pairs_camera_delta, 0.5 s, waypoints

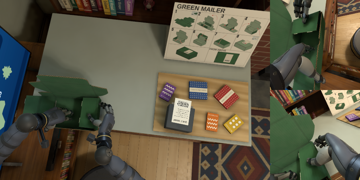R -179 94 980, -62 -44 65, 69 -69 20, 57, tips 19 10 125, 21 81 125, 4 82 126, -12 81 121, -27 84 109. L -361 160 1012, -25 36 90, -80 44 -40, 96, tips 16 18 121, 21 -104 125, 1 -118 122, -12 -107 122, -28 -103 103. Base. Camera 1214, 0 -24 -97

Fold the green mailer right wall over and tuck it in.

R: position x=-10 y=+7 z=-4 rotation rx=-1.0 ry=+14.7 rz=-11.2 grip=-9 thumb thumb_x=-5 thumb_y=+2 thumb_z=-1 index index_x=+0 index_y=-1 index_z=+0 middle middle_x=+0 middle_y=-1 middle_z=+0 ring ring_x=+0 ring_y=-1 ring_z=+0 little little_x=+0 little_y=-1 little_z=+0 | L: position x=+0 y=+5 z=+11 rotation rx=-2.6 ry=-1.8 rz=+0.8 thumb thumb_x=-1 thumb_y=+0 thumb_z=+0 index index_x=+0 index_y=+0 index_z=+0 middle middle_x=+1 middle_y=-9 middle_z=-2 ring ring_x=+0 ring_y=+0 ring_z=+0 little little_x=+0 little_y=-1 little_z=-1 | base forward=+0 left=+0 turn_left=+0.0
